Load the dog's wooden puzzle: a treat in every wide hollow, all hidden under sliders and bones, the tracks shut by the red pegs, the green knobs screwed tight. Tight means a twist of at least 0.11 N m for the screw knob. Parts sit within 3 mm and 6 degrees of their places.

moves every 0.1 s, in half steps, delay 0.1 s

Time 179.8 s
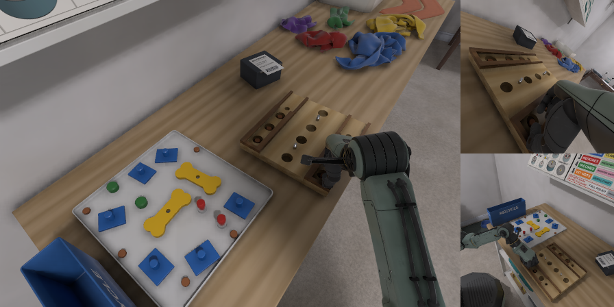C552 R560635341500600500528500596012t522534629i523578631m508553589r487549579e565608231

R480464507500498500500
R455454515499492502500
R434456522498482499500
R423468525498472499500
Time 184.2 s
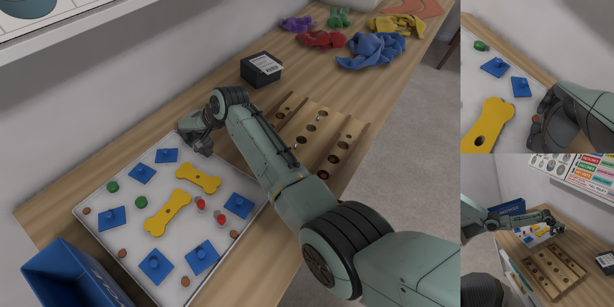C552 R472642370500600500425500566009t522536629i523576631m508553590r487549579e537584277

Ri501495500
Rt500501500i501495500
Rt500499500i500497500
Rt500500499i500499499m500500499r500500499
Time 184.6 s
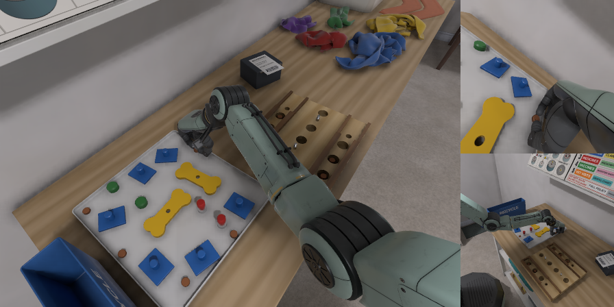C552 R472642370500600500425500566004t522539629i524571631m508553590r487549579e537584277

Rm500500496r500500497
Rt501503499i501497499r500500496
Ri500497499m500500496
Rm500500497r500501497
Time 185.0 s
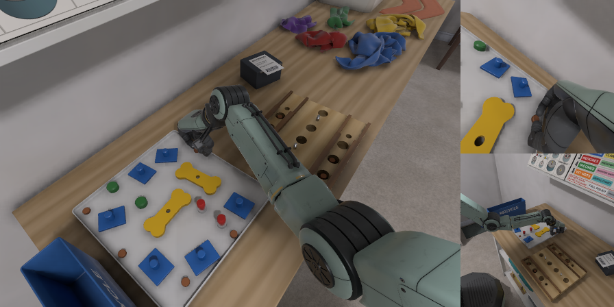C552 R472642370500600500425500566004t522538628i525570631m508553587r487549577e537584277

hold
Rt500502499m500500498
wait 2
R500500500
R500498500
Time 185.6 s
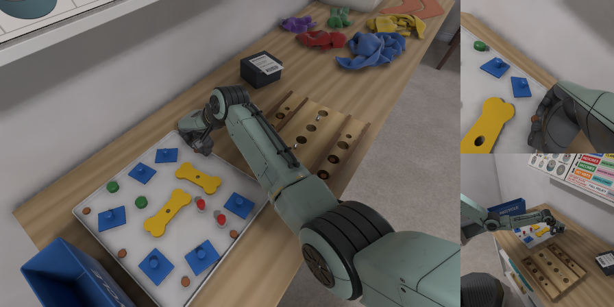C552 R472642370500600500425500566003t522539629i524569630m508553583r487550574e537584277

R500496500
R500490500
R500476500
R502462499
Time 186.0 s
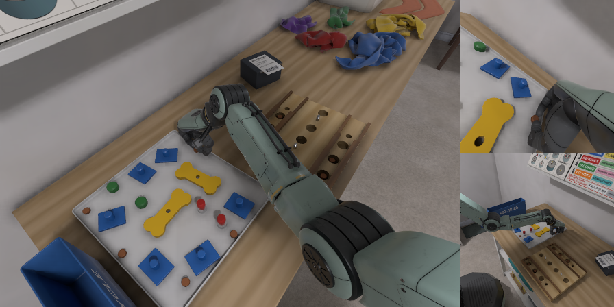C552 R472641370500600500425500566003t522539629i524569631m508553583r487550574e537584277

R516438500
R537424500500502500500
R563432498500514500500
R581456499498526499500
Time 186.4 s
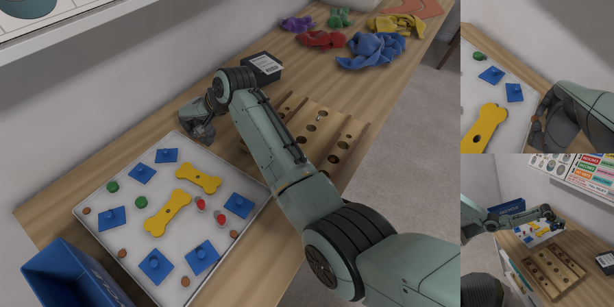C552 R476628370500600501425500566003t522539629i524569631m508553583r487550574e538585276

R587476498498534499500
R587488498498536499500
R588496496498538499500
R585498498498538499500
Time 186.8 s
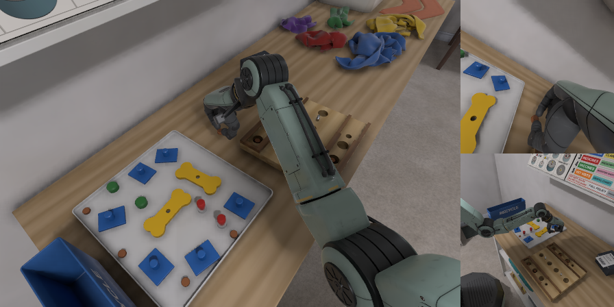C552 R494622369500600500442499582003t522539629i524569631m508553583r487550574e546591271

R587500498499538498500
R587500498499538498500
R587500498501538498500
R585500498501536498500
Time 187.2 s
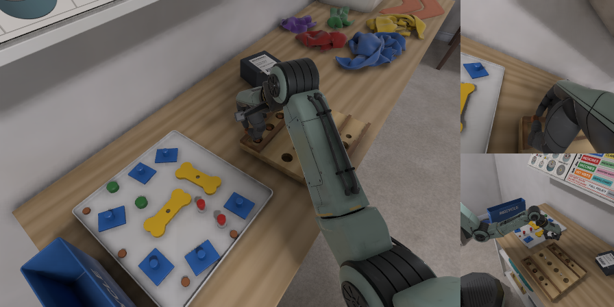C552 R513621368499600500468500595003t522539629i524569631m508553583r487550574e552596265

R588500496499536498500
R587502498498538499500
R585502498500538500500
R588500496501538498500
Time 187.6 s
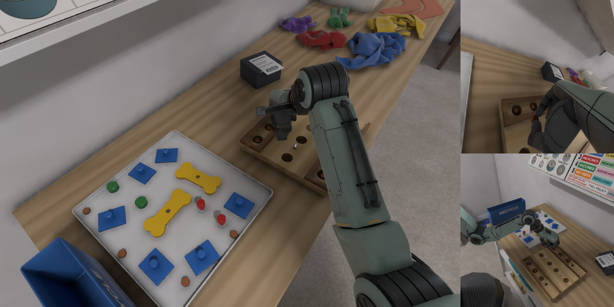C552 R532621368499600500495500600003t522539629i524569631m508553583r487550574e556598261

R585498498501538498500
R585500498499538498500
R585504498499536498500
R587504498501536498500
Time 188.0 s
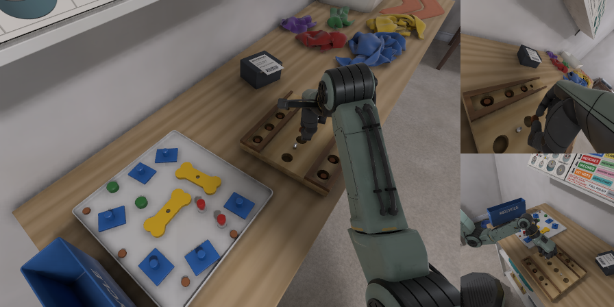C552 R551621367499600500524500597003t522539629i524569631m508553583r487550574e560600259

R587506498501538498500
R585510498499536498500
R577516498499528498500
R567522497501518498500
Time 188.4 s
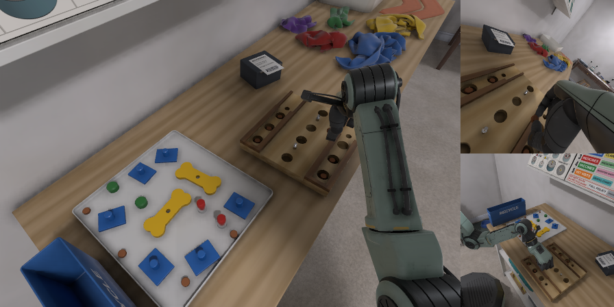C552 R570623366500600500549500587003t522539629i524569631m508553583r487550574e564600259

R544524497500510500500
R523520500
R508510500501500498500
hold
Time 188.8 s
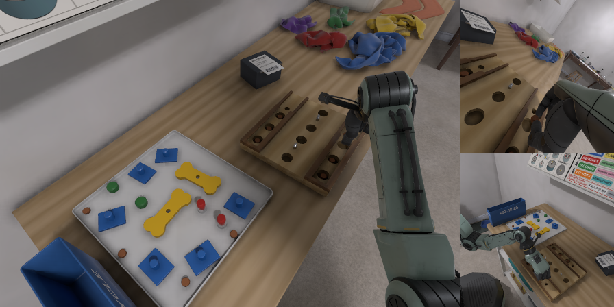C552 R580627366499600499557501582003t522539629i524569631m508553583r487550574e567600258

hold
hold
R500500500
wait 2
R500514500
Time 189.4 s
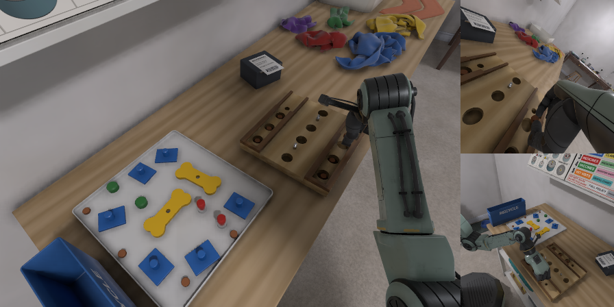C552 R580628366500600500557500582003t522539629i524569631m508553583r487550574e567601258

R500528500
R500536500
R502534501
R500528500
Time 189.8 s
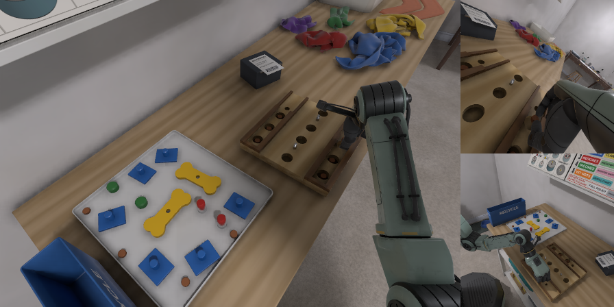C552 R580633366500600499557500582003t522539629i524569631m508553583r487550574e567601256

R500516500502500501500
R500506500
R500502500
hold
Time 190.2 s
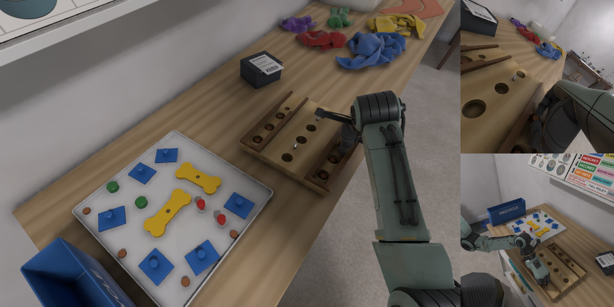C552 R581637366500600500557500582003t522539629i524569631m508553583r487550574e567602255

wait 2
Rt500501500i500499500
Rt500499500i500501500
hold
Rt500498500i500502500
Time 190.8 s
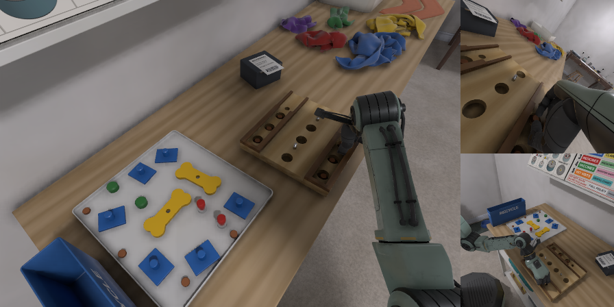C552 R580637366500600500557500582003t522539629i524569631m508553583r487550574e567602255

Rt500496500i499506500m500500502r500499502
Rt500494501i499508500m500499504r500499504
Rt500497500m500499504r500499505
Rm500499504
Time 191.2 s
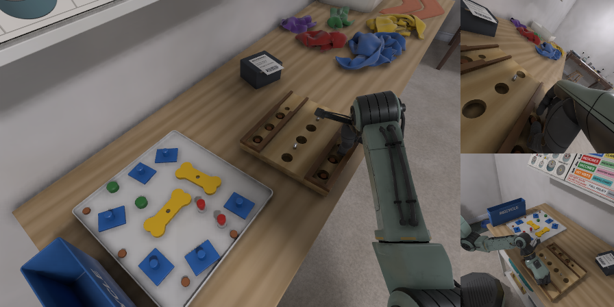C552 R581637366500600500557500582009t522535629i524575631m508553585r487549576e567602255

Rt500501500m500500503
Rt500501500m500501502r500500501
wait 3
R500498500
R500488500
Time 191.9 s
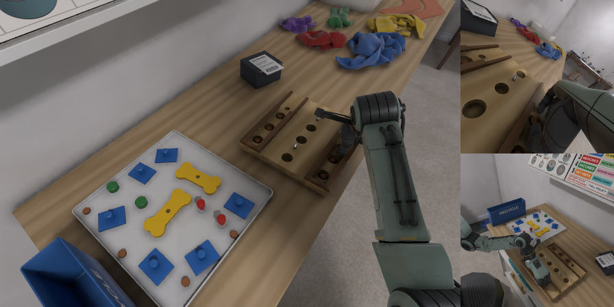C552 R580637366500600500557500582012t522534629i523578631m508553589r487548580e567602255

R500478500
R500460500
R500448500
R500456500
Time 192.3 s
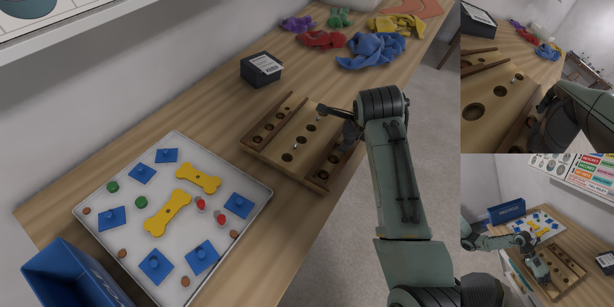C552 R581632366500600500557500582012t522535629i523578631m508553589r487548580e567601256

R500472500
R500484500
hold
hold
